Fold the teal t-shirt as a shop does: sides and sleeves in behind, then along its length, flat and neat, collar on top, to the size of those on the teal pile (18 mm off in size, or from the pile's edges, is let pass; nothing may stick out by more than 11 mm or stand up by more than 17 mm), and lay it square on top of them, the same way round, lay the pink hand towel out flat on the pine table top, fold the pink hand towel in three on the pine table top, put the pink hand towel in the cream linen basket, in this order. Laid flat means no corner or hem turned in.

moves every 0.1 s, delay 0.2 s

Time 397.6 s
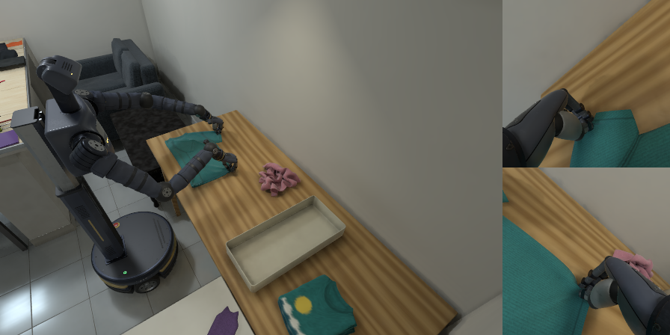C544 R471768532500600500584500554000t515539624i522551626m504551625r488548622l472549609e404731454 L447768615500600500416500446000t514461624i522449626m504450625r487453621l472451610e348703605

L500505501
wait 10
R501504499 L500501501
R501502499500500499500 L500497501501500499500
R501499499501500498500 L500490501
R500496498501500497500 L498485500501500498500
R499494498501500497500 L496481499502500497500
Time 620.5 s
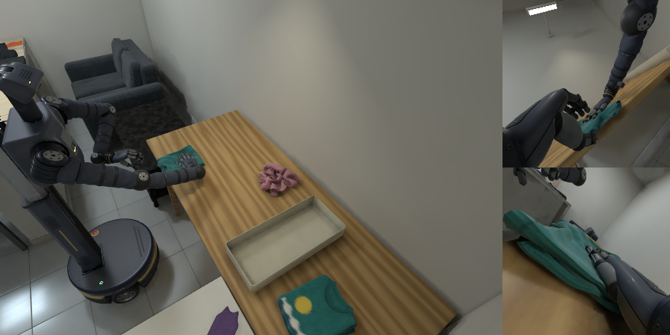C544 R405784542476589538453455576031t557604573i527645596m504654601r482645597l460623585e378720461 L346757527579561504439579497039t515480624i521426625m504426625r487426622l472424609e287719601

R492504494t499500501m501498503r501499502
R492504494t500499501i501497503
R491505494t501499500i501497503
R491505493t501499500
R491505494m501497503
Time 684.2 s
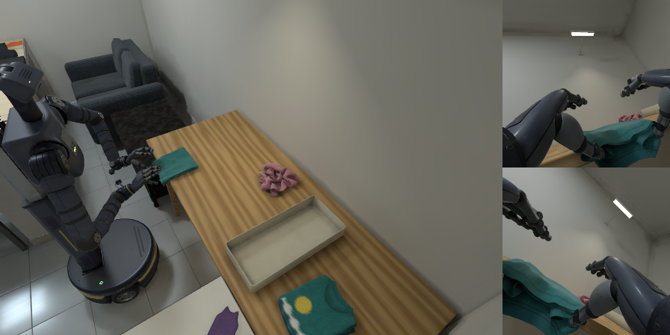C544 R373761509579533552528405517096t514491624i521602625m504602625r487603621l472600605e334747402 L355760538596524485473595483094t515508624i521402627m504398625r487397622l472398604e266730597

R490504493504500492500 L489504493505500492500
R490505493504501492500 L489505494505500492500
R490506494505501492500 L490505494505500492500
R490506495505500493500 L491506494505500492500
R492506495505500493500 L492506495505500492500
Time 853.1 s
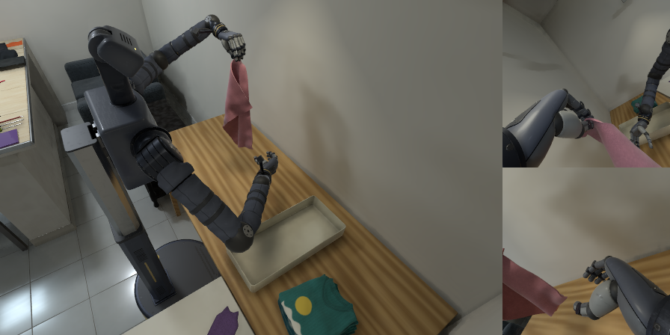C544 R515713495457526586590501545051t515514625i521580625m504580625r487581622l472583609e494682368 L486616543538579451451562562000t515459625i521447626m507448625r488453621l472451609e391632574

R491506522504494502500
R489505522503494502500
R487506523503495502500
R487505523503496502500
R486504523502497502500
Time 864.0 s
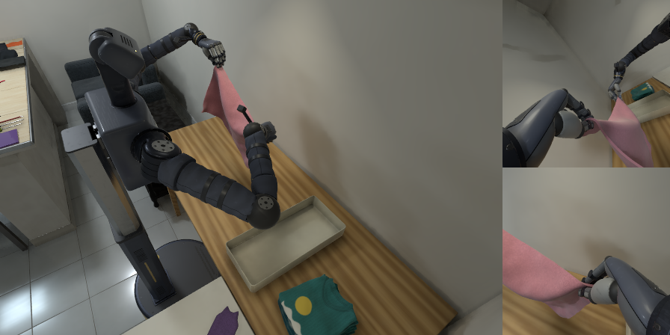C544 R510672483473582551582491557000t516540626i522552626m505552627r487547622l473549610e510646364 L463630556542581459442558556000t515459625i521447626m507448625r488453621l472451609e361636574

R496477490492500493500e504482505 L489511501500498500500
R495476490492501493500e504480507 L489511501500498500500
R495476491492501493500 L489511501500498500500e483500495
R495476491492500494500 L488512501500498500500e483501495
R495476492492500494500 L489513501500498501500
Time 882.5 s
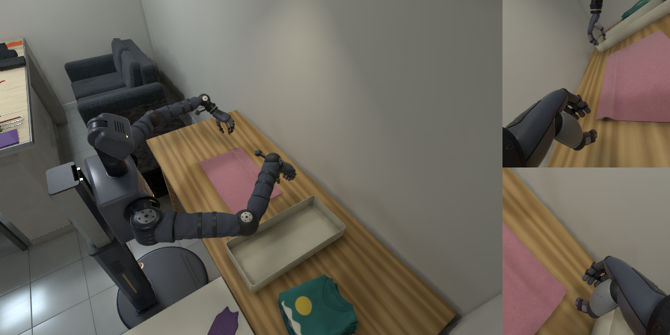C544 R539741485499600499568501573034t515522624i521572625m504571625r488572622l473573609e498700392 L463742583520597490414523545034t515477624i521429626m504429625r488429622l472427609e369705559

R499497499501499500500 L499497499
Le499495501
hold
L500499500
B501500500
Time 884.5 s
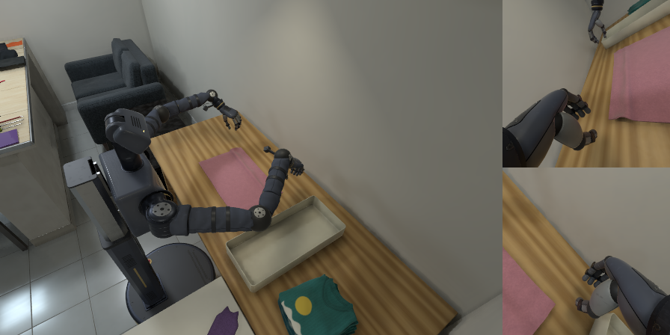C544 R549739491500600500567500575034t515522624i521572625m504571625r488572622l473573609e508700396 L473739590519598490413521544034t515477624i521429626m504429625r488429622l472427609e378702567

R497502502500494500500t500502500 L505502497501502501500t500497500l500502500
R494501501500491500500t501511498i500496499m500497499 L506500494501503501500t500491499i500505499m500502500
R492500501500488500500t500501500i500501500m500500501 L505499491501504502500t500498500i500502500m500501500
R491501501500486500500t501509498i500496499m500497499 L506501490502505502500t500502500i500499500m500501500
R491503502500485500500t500496501i500500501m500500501 L508503491502505502500i500498500
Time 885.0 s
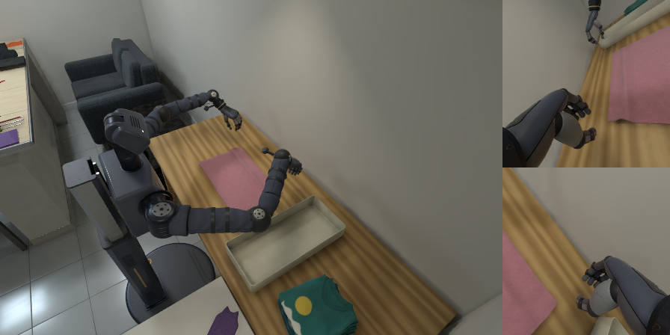C544 R547739491500600500558500581027t515528623i521570624m504569625r488570622l473571609e508701396 L475739588517598491414519547026t515472624i521432625m504430625r488431622l472428609e380702567

R491503503500484500500t500503500m500499500 L508503491502505503500i500499500
R491504503500484500500t500509498i500496499m500497499 L508504490502505503500
R490505503500484500500t500497501i500499500m500501500 L507505490502505502500
R491505503500485500500m500501500 L507505490502506502500
R492506503500485500500 L506506491502506503500
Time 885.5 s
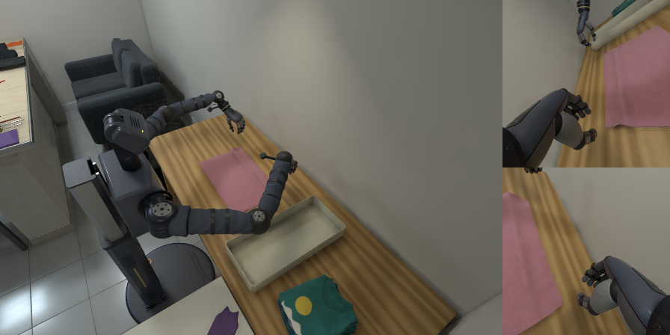C544 R542741493500600500532500595019t515534623i520567624m504567625r488570622l473571609e508703395 L479741583511599493418513556030t515476624i521431625m504431625r488431622l472429609e386701565

R492508503500484501500 L507507491502505503500
R493508503500484501500 L507508491502505503500
R493508504500484500500 L507509491502505502500
R493509504500484500500 L506509491502505502500
R493510504500484500500e498503511 L505510492502505503500
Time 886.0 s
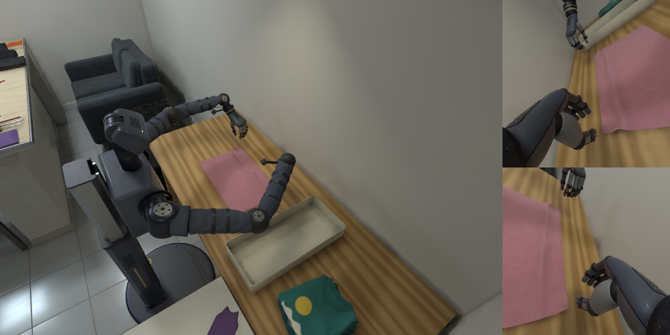C544 R538745495500600500502500600028t515525624i521568625m504569625r488570622l473571609e507707399 L482745578505600496424507565030t515476624i521431625m504431625r488431622l472429609e393701563

R494511503500484500500e498503512 L506511492502505503500
R495512504500485500500e497504513 L506512492502505502500
R495515504500490500500 L506514491502504501500
R495518504500494500500 L505518492501502501500
R496523503 L504522493e507507497
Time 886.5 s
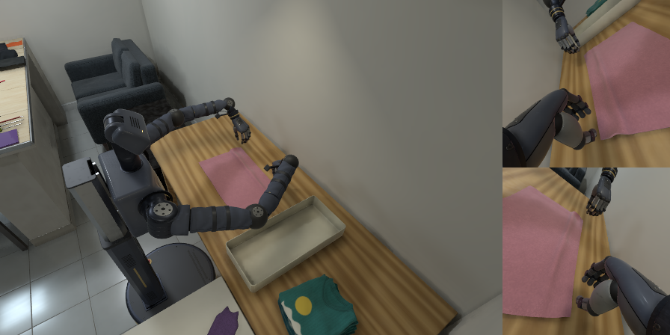C544 R534751497500600500472500596028t515525625i521568625m504569625r488570622l473571609e506709405 L485752573501600499431501572030t515476624i521431625m504431625r488431622l472429609e400703560

R497525504 L504525494
R498522503 L503522495
R498516502 L502516497
R499508501 L500508499
hold
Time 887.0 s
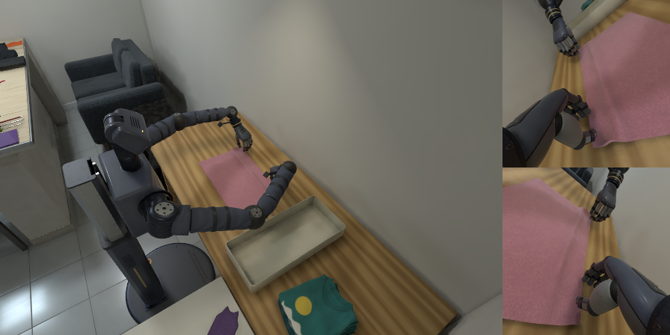C544 R532763499499600500469500595028t515525625i521568625m504569625r488570622l473571609e504715408 L488764570500600500432500573030t515476624i521431625m504431625r488431622l472429609e403708558

L500499500
hold
L500500500
R500503499 L500503500
R500505499 L500505500
R500506500 L500506499
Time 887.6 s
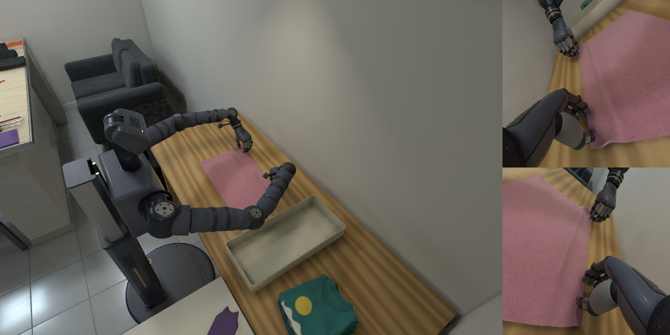C544 R532765499500600500469500595028t515525625i521568625m504569625r488570622l473571609e504716409 L488765570500600500432500573030t515476624i521431625m504431625r488431622l472429609e403709557

R499506500 L500505499
L500503500
R500501500
hold
hold
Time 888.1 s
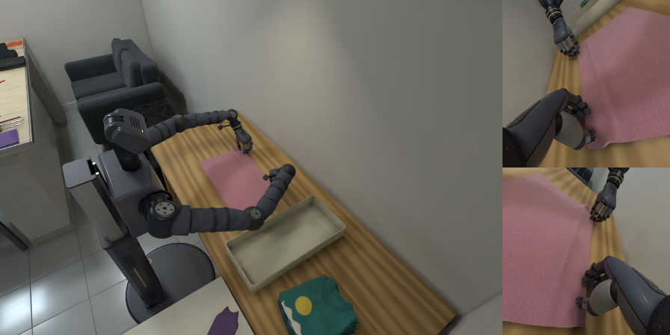C544 R532767499500600500469500595028t515525624i521568625m504569625r488570622l473571609e504717409 L488767570500600500431500573030t515476624i521431625m504431625r488431622l472429609e403710557

Rt499499500
hold
R500501500 L500501500
hold
R500501500
R500501500
R500502500
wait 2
Rt500499500i501501501
R501501501 L501501500
R503501501 L502501501
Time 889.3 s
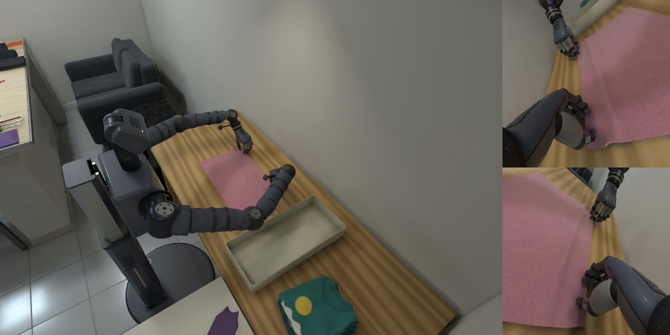C544 R532768499500600500469500595029t515525624i521568625m504569625r488570622l473571609e503717409 L488768570500600500431500573030t515476624i521431625m504431625r488431622l472429609e404710557

R503502502i500501500 L503501502
R503502502 L504500503
R504502502 L503501502t500499500
R504502502 L503501502
R503501502t499500500 L503502502
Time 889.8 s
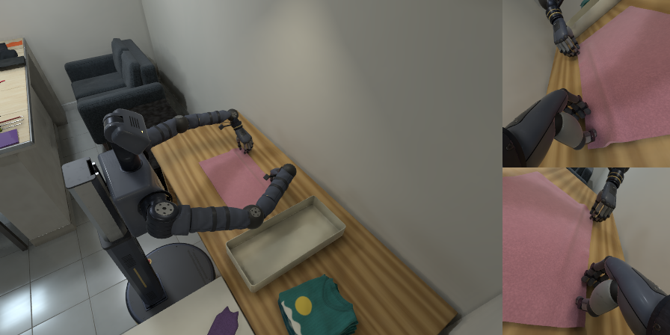C544 R533768500500600500469500595030t515524624i521569626m504569625r488570622l473571609e503717410 L489768570500600500431500573030t515476624i521431625m504431625r488431622l472429609e406710556

R503502501 L503501502i499500500
L502501501
Rt499500500
Lt499501500
hold
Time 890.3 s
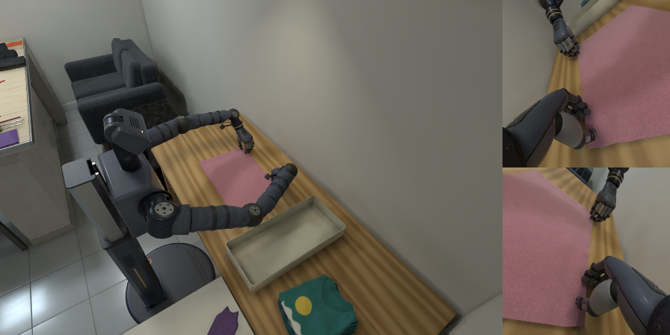C544 R534768500500600500469500595029t516525624i521569625m504569625r488570622l473571609e503717412 L490768571500600500431500573029t515475624i520431625m504431625r488431622l472429609e408710554

R501501500 L501500501i501499500
R501495500 L501495501t499500501
R501488500 L500487500
R500479500t499500500 L500479500t501500500
R499474500 L500474500i500501500
R499478500t501500500 L499479500
R498485500500499500500t501500500 L499487499
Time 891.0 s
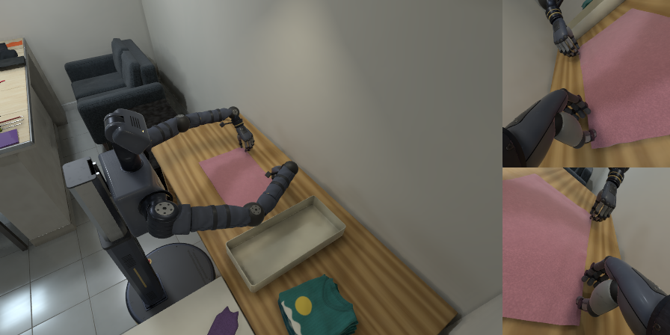C544 R535763500500600500469500595030t515525624i521569626m504569625r488570622l473571609e503715412 L490763571500600500432500573030t514475625i521431625m504431625r488431622l472429609e407708555

R493490502 L500493500
R487493503500499500500 L500496500
R482494503 L500497499
R477494503500499500500 L499496499
R473495504e502499492 L499497499
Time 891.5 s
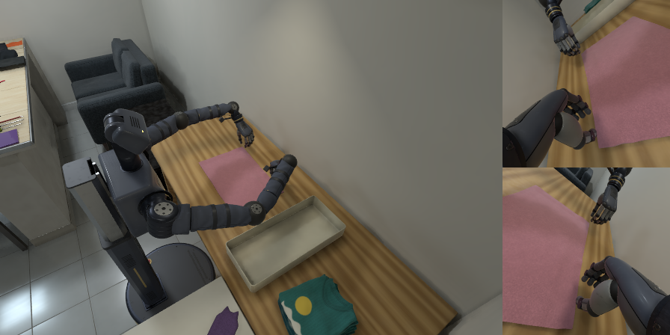C544 R532755501500600500468500595030t515525624i521569626m504569625r488570622l473571609e505712410 L490756571500600500431500573029t515476624i521432625m504431625r488431622l472429609e406705556

R470495506500499500500e502498494 L499498500
R467495507500499500500e501499496 L499498500
R464496508 L498498499
R461496508500499500500 L498498499
R460497509 L499498499
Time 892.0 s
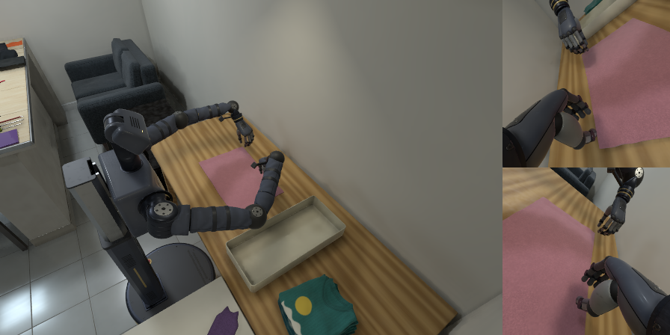C544 R516752504501600500466500594030t515525624i521569626m504569625r488570622l473571609e505712407 L490754571500600500432500573029t515476624i521432625m504431625r488431622l472429609e406704557

R461497510500499501500 L499498499
R461498511500499501500 L499499499
R461498511500499500500 L498500499
R462498511e498497512 L498499499
R465499512500499500500e497497515 L498499499
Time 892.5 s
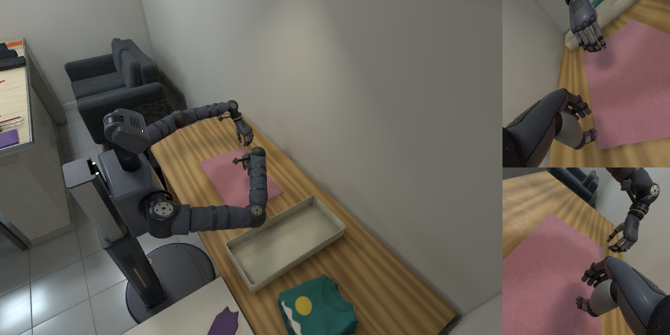C544 R495750509500600500465500594030t515525624i521569626m504569625r488570622l473571609e505712409 L489753570500600500431500573029t515476624i521432625m504431625r488431622l472429609e404704557

R468499513500498500500e496498516
R470499513 L499500499500501500500
R472499514500499500500 L498500499
R474501514500499500500 L498500500500502500500
R475502515500498500500 L498501500500502500500
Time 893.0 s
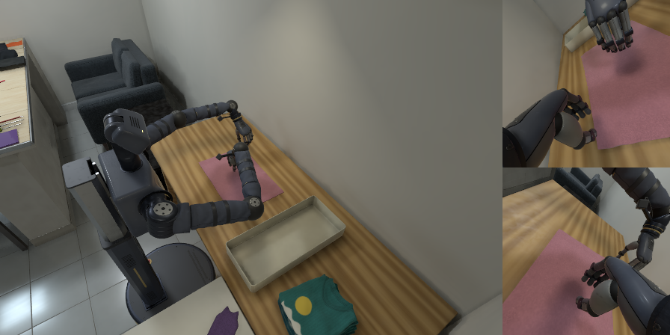C544 R475750516501600500463501593030t515525624i521569626m504569625r488570622l473571609e503711417 L488753570500600500432500573029t515476624i521432625m504431625r488431622l472429609e403704558

R475502516 L498501500500502500500
R475502516501498500500 L497501501500502500500
R475503517501498500500 L497501501500502500500
R475504518 L497501501500503500500
R475504518500499500500 L497502501
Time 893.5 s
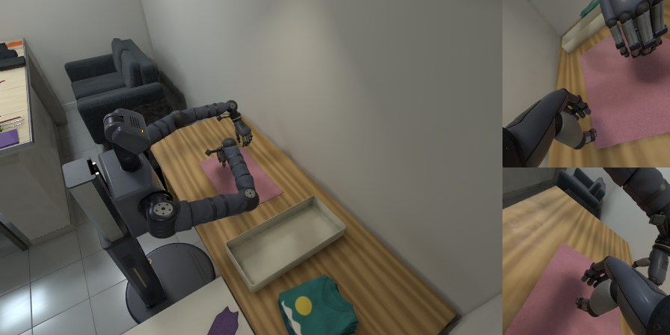C544 R461750524501600500460500592030t515525624i521569626m504569625r488570622l473571609e498712428 L487753570500600500435500576029t515476624i521432625m504431625r488431622l472429609e403704558

R476505519500498500500e486498522 L496502502500502500500
R476505520500498500500e486494522 L496502502500502500500
R476505520500498500500e486489522 L496502502500502500500
R478505519e485491521 L496502502500502500500
R482505517501499500500 L497502502500502500500
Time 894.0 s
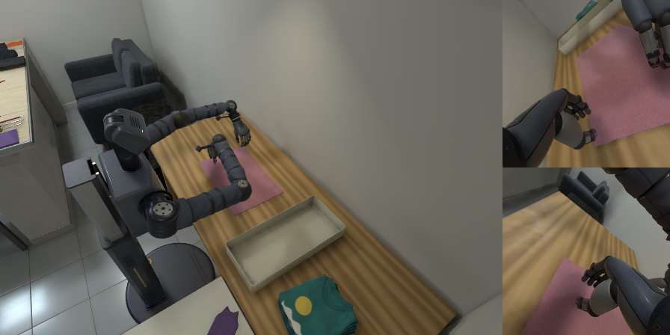C544 R447753535501600499457501590030t515525624i521569626m504569625r488570622l473571609e490711441 L485754571500600500438500578029t515476624i521432625m504431625r488431622l472429609e403705558

R486505513 L498502501
R490503510501499500500 L499501500500501500500
R495501505
hold
hold
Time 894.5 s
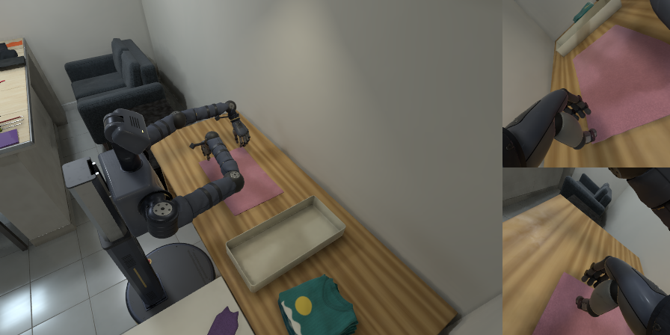C544 R438756543500600500455500589030t515525624i521569626m504569625r488570622l473571609e482710450 L484756572500600500440500580029t515476624i521432625m504431625r488431622l472429609e402705558

R499507501 L500508500
R498515502 L500515501
R497519502 L501518501
R498518502 L501518501
R499518501 L500518500
